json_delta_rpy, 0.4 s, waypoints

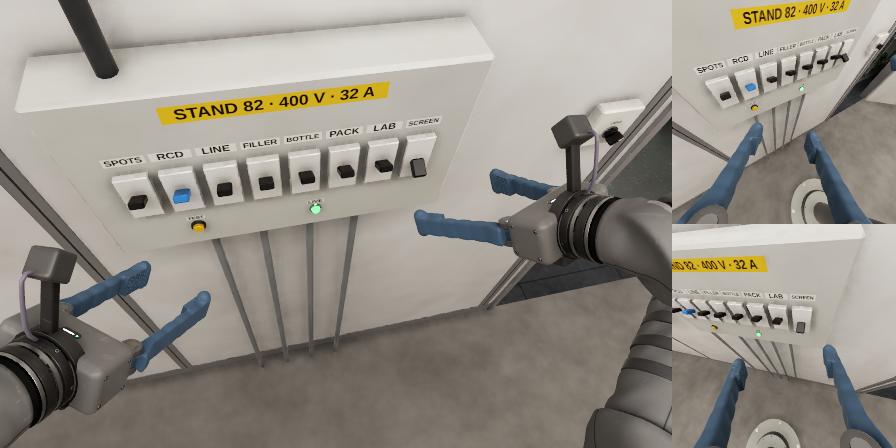R 411 -265 1324, 75 9 -66, 12 -99 0, 117. L 456 114 1304, 52 -56 -65, -77 -63 -7, 66. Camera 198 47 1769, 47 -27 -84, -44 -90 4

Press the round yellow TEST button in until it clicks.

{"right": {"position": {"x": -23.8, "y": 6.1, "z": 17.2}, "rotation": {"roll": -0.3, "pitch": 0.3, "yaw": 0.0}, "grip": 1.00}, "left": {"position": {"x": 65.2, "y": -22.1, "z": -91.1}, "rotation": {"roll": -1.8, "pitch": 1.4, "yaw": 15.2}, "grip": 0.00}}
